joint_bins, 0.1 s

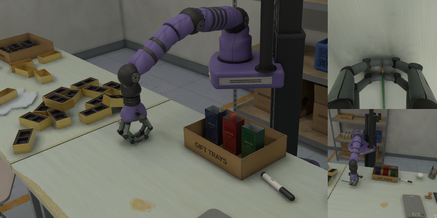R joints -64 71 -18 47 18 65 15, 426 564 -3, 0 0 -100, 82 57 0, 0, tips 18 -7 130, 18 5 130, -18 9 130, -18 -9 130. Torso joints 469. Camera 113 1872 763, 14 -89 -44, -99 -12 -8

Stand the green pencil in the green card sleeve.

128 128 128 128 128 128 128 0 128 128 128 128 128 128 128 128 128 128 128 128 128
